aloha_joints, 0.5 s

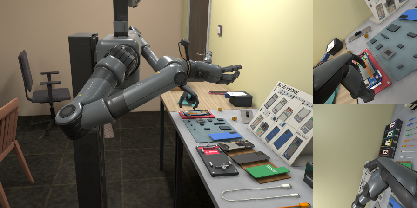R joints -36 50 43 143 -98 32 -72, 433 -252 432, 61 77 17, 76 -51 -42, 96, tips 17 -13 122, 29 106 123, 6 107 125, -18 107 121. L joints -21 100 -22 134 30 -39 77, 403 354 60, -15 -3 -99, -98 -11 15, 43, tips 17 -4 122, 27 -84 119, 6 -44 75, -13 -40 67. Torso joints 728. Base. Camera 160 -1278 610, 3 95 -31, 100 -3 1
[-0.372, 1.753, -0.382, 2.331, 0.531, -0.683, 1.350, 0.45, 0.017, -0.004, 0.122, 0.027, -0.084, 0.119, 0.006, -0.044, 0.075, -0.013, -0.040, 0.067, -0.626, 0.871, 0.754, 2.494, -1.714, 0.552, -1.248, 1.00, 0.017, -0.013, 0.122, 0.029, 0.106, 0.123, 0.006, 0.107, 0.125, -0.018, 0.107, 0.121, 0.728, 0.000, 0.000, 0.000]

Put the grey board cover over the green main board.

[-0.119, 1.389, -0.580, 2.325, 0.339, -1.043, 1.383, 0.29, 0.017, -0.016, 0.112, 0.027, -0.074, 0.109, 0.006, -0.044, 0.074, -0.013, -0.040, 0.066, -0.625, 0.872, 0.753, 2.493, -1.715, 0.552, -1.248, 1.00, 0.017, -0.013, 0.122, 0.029, 0.106, 0.124, 0.006, 0.107, 0.125, -0.018, 0.107, 0.121, 0.728, 0.000, 0.000, 0.000]
